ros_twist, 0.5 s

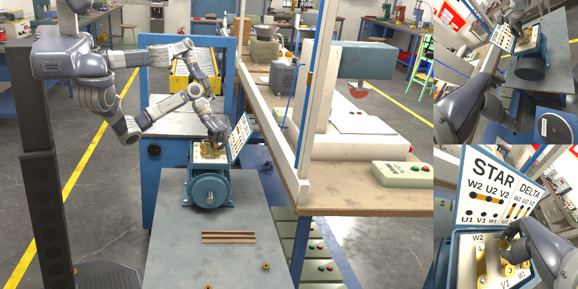R 550 -92 993, 0 1 -100, 58 -81 0, 17, tips 11 31 124, 25 62 125, 6 63 125, -10 42 57, -22 42 51. L 593 300 1092, 0 0 -100, -34 94 0, 96, tips 15 12 123, 21 -106 124, 4 -106 125, -13 -107 122, -28 -104 102. Base. Camera 10 -1350 1631, 36 83 -42, 93 -37 5

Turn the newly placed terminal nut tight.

right_twist: {linear: {x: 0.000, y: -0.001, z: 0.000}, angular: {x: 0.00, y: -0.01, z: -0.06}}
right_gripper: {position: 0.002}
right_thumb: {thumb_x: 0.005, thumb_y: 0.001, thumb_z: -0.001}
right_index: {index_x: 0.000, index_y: 0.000, index_z: 0.000}
right_middle: {middle_x: 0.000, middle_y: -0.003, middle_z: -0.002}
right_ring: {ring_x: 0.001, ring_y: 0.002, ring_z: -0.002}
right_little: {little_x: -0.001, little_y: 0.002, little_z: -0.002}
left_twist: {linear: {x: 0.000, y: 0.000, z: 0.000}, angular: {x: 0.00, y: 0.00, z: 0.00}}
left_gripper: {position: 0.096}
left_thumb: {thumb_x: 0.000, thumb_y: 0.000, thumb_z: 0.000}
left_index: {index_x: 0.000, index_y: 0.000, index_z: 0.000}
left_middle: {middle_x: 0.000, middle_y: 0.000, middle_z: 0.000}
left_ring: {ring_x: 0.000, ring_y: 0.000, ring_z: 0.000}
left_little: {little_x: 0.000, little_y: 0.000, little_z: 0.000}
cmd_vel: {linear: {x: 0.000, y: 0.000}, angular: {z: 0.000}}
